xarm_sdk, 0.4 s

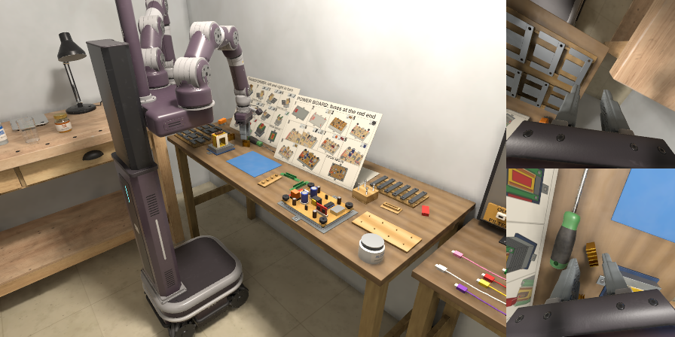R 407 24 59, -1 -1 -100, -86 -51 1, 37. L 241 421 157, -1 -1 -100, -30 95 -1, 34. Base. Camera -451 -1230 678, 51 72 -47, 80 -60 -5
right.set_servo_cartesian([406.8, 24.1, 59.1, 179.4, -0.4, -59.0])
right.set_gripper_position(337)
left.set_servo_cartesian([240.9, 421.5, 157.0, -179.7, -0.6, -162.4])
left.set_gripper_position(310)
base.move(0.0, 0.0, 0.0)

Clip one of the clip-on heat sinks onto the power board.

right.set_servo_cartesian([406.6, 23.5, 56.4, 179.9, -0.4, -59.0])
left.set_servo_cartesian([240.8, 421.3, 157.1, -179.7, -0.6, -162.4])
base.move(0.0, 0.1, 0.0)
